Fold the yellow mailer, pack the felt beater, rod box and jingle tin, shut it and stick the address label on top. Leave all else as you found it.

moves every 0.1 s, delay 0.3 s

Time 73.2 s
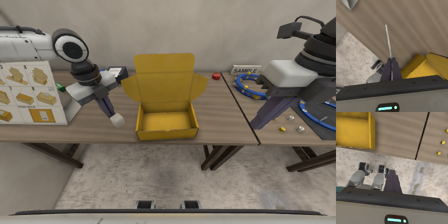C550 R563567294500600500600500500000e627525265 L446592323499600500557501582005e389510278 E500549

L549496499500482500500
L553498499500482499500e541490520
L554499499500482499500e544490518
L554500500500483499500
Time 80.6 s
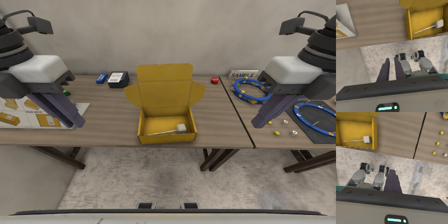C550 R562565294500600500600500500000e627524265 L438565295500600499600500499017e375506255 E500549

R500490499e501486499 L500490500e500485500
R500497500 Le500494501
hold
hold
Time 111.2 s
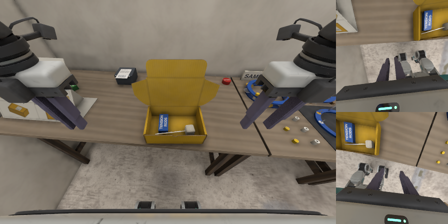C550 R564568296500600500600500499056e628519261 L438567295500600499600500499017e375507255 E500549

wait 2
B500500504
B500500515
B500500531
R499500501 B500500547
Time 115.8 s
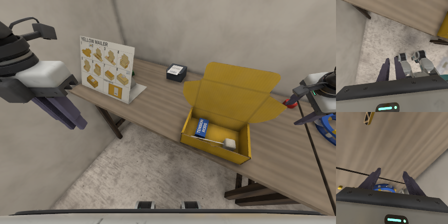C550 R636591329535590525503473596081e637534240 L438567295500600500600500499017e375507255 E500549

R527500529497485491500
R526500528497486490500
R526500528497486490500
R526502528496485491500
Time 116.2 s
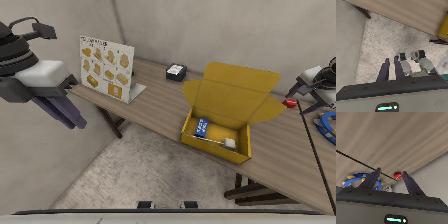C550 R650591343541587529475480595081e635533249 L438567295500600500600500499017e375507255 E500549

R528505527496485491500
R532512527497488491500e490501520
R535518526498490492500
R533519523498492494500
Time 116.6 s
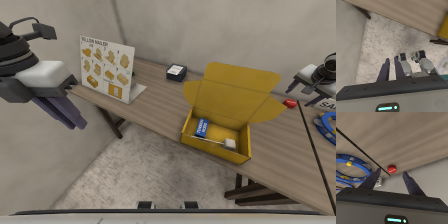C550 R660592354545583533455490589081e633533255 L438567295500600500600500499017e375507255 E500549

R528517518498493495500
R515510511
R504503504501499499500
R500500500
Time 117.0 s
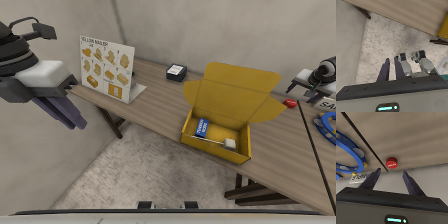C550 R676600365549579536441500581081e626536268 L437567295500600500600500499017e374507255 E500549

hold
R500503500
R502513501
R504524501
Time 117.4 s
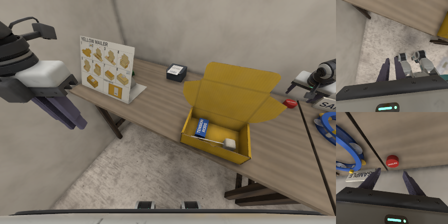C550 R678601365549579537440500580081e626537269 L437567295500600500600500499017e375507255 E500549

R504529500
R502527500500500500496
R500518500
R499509500
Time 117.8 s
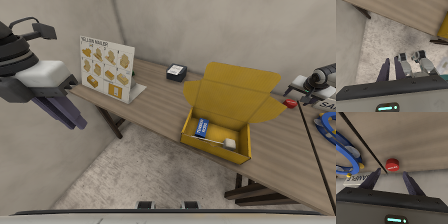C550 R679610365549579537440500580081e624541270 L438567295500600499600500499017e375507255 E500549

R500503500
R500501500500500500496
hold
R500500500500500500496
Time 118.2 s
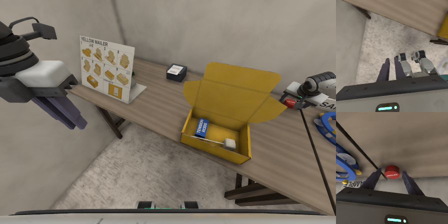C550 R679615366549579537440500580077e623543272 L438567295500600499600500499017e375507255 E500549

hold
R500500500500500500496
hold
R500500500500500500496
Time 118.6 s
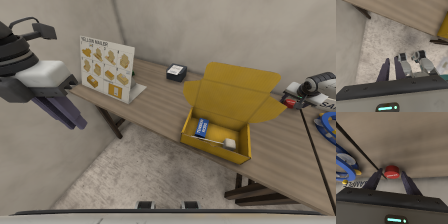C550 R679615366549579537440500580069e623543272 L438567295500600499600500499017e375507255 E500549

hold
R500500500500500500496
hold
R500500500500500500496
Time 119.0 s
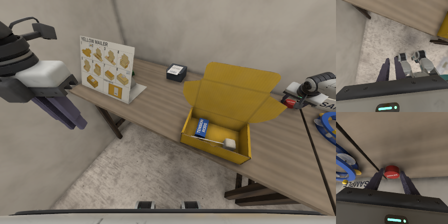C550 R679615366549579537440500580061e623543272 L438567295500600499600500499017e375507255 E500549

hold
R500500500500500500496
hold
hold
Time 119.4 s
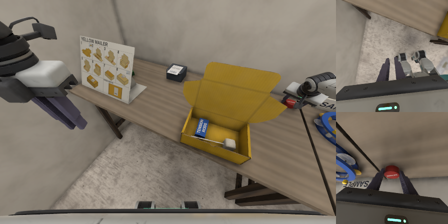C550 R679615366549579537440500580054e623543272 L438567295500600499600500499017e375507255 E500549

R500482500
R500464500
R500453500500502500500e505477495
R500450500500503500500
R500448500500503500500
R500447500500503500500
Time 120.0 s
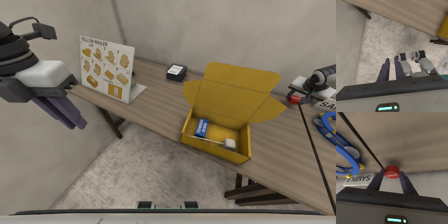C550 R679605366549579537440500580054e624540270 L437567295500600499600500499017e375507255 E500549

R500448500500504500500
R500448500500504500500
R500448501500503500500
R500448500500504500500
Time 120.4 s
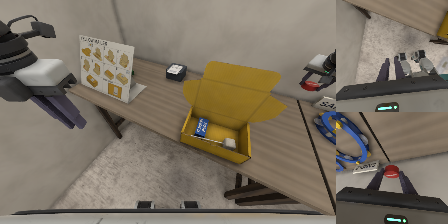C550 R679579366551579534445500584054e624529270 L437567295500600499600500499017e375507255 E500549

R498448499500504500500
R495450497500504500500
R486456490499504499500e494476498
R475464482499504499500e510482482
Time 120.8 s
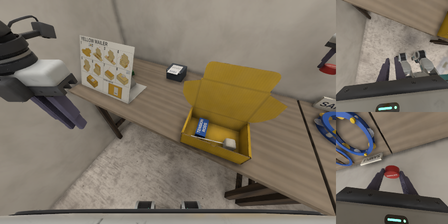C550 R679559365552579531449500586054e620522274 L437567295500600499600500499017e375507255 E500549

R467479475500504500500e521493473
R463492472500504501500e522502470
R460500470500504500500e519503474
R458501469500504500500
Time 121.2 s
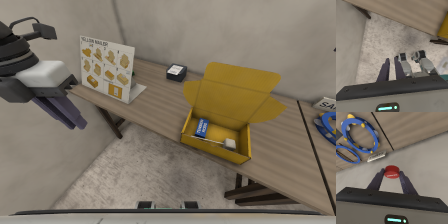C550 R668541358555579528455500589054e620513270 L438567295500600499600500499017e375507255 E500549

R457501468499504501500
R457501469499504501500
R457502469499504501500
R457502469499504501500
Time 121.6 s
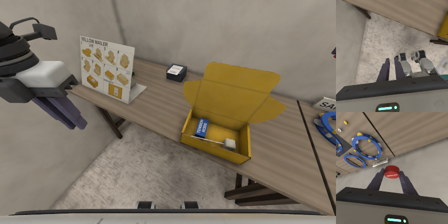C550 R651540345557579525460500592054e627515260 L437567295500600499600500499017e375507255 E500549

R458502469499504501500e501495494
R457501469500503501500e498482491
R456501469500503501500e494472490
R457501468499504501500e491468491
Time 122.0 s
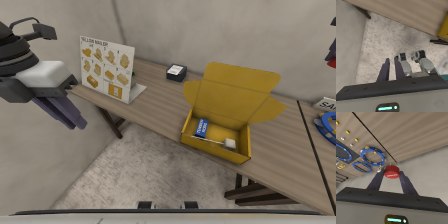C550 R632540332558579522465500594054e629514257 L437567295500600499600500499017e375507255 E500549

R457502468499504501500e488469494
R457502468499504501500e485470496
R457502468499504501500e483472499
R457504469499504501500e482475502
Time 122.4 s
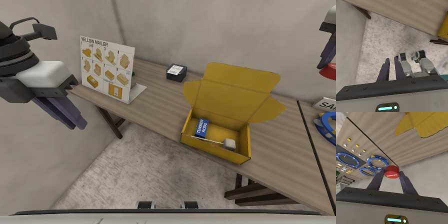C550 R613540318559578519470499595054e625502253 L438567295500600499600500499017e375507255 E500549

R460513471499504501500e483481507
R465525475499504501500e485488512
R477538484499503501500e490498515
R489548492499502501500e496508517
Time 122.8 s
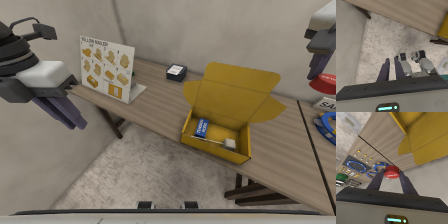C550 R596542305560578516475500597054e618491253 L438567295500600499600500499017e375507255 E500549

R496548497500502501500e499512517
R499541499e499511514
R499524499
R499508499
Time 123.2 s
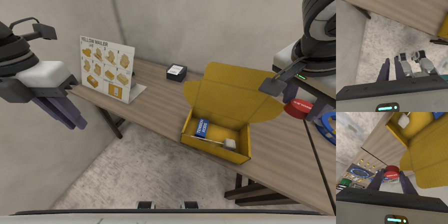C550 R589561301561578513479500598054e615492260 L437567295500600499600500499017e374507255 E500549

hold
R500500500
B500500499
B500500492
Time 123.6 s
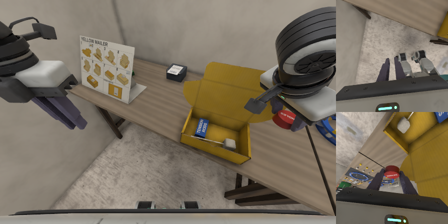C550 R589567300560579513479500598054e615494263 L438567295500600499600500499017e375507255 E500549

B500500479
L501500500 B499500463
R501500499 B499500449
R501499499500501500500 L501500500 B499500439
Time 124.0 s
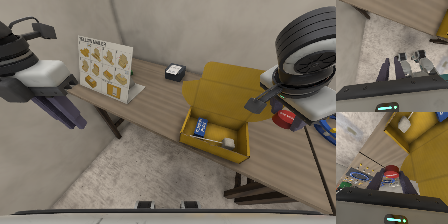C550 R589567301560579513479500598054e615494262 L438567295500600499600500499017e375507255 E500549

B500500433
R500500500 B499500431
B499500435
B499500442
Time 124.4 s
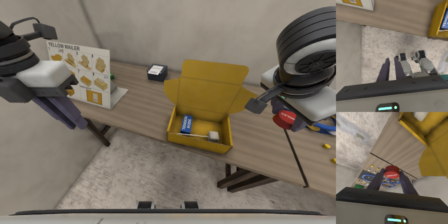C550 R589567300560579513480500598054e614494265 L438567295500600499600500499017e374507252 E500549

B500500453
B500500467
B500500483
R499499501 L499500499
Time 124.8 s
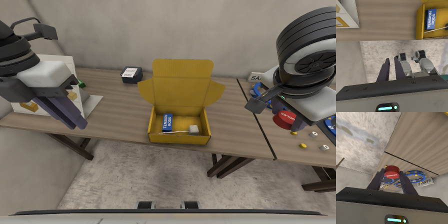C550 R589567300560579513480500598054e615494262 L438567295500600499600500499017e375507255 E500549

hold
hold
hold
R499501501500499500500
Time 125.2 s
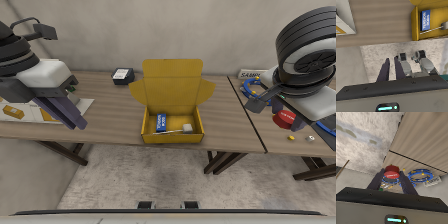C550 R589567301560579512480500598054e615494263 L438567295500600499600500499017e375507255 E500549

R492505505500493500500
R484510510499487501500
R480514513499484502500
R480515514499483502500
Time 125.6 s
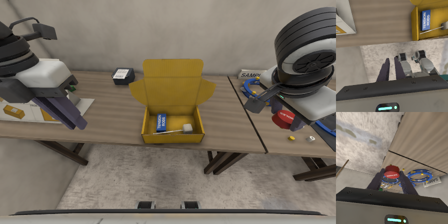C550 R588568302560579515476500597054e614494264 L438567295500600499600500499017e374507255 E500549

R479515514499483502500
R479514514499483502500
R479514513500482502500
R478515513500482502500e496503507
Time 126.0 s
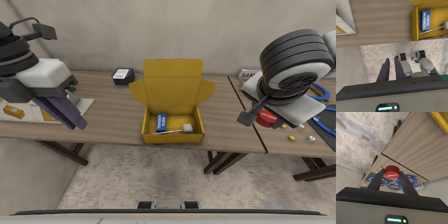C550 R580574307554580526455501589054e612495267 L438567295500600499600500499017e375507255 E500549

R478515513499483502500
R478514513499483502500
R478514513499482502500
R478513512499482501500
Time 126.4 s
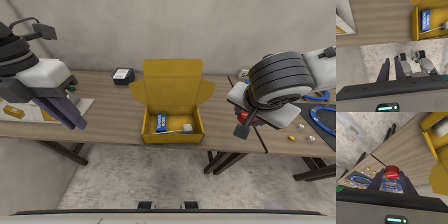C550 R570581313541582539431500572054e610498272 L438567295500600500600500499017e375507255 E500549

R477512512499483502500
R476511513500483502500
R472510514500483501500
R467509515501483500500e485501514
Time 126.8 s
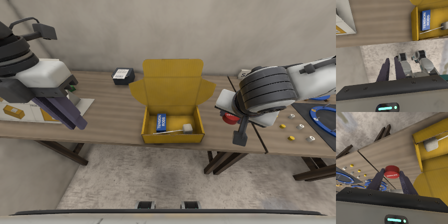C550 R560587319528584547414500551054e609501276 L438567295500600499600500499017e375507255 E500549

R460505518503484500500e477499517
R454503520503484500500e472500520
R451501521504484499500e469500520
R452499520504484499500
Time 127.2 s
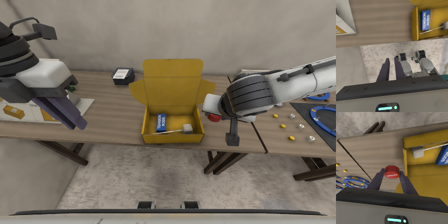C550 R545591326515583554404499528054e602502282 L438567295500600499600500499017e375507255 E500549

R455498517504486499500
R462498514503488500500
R478499508502493500500
R494499503
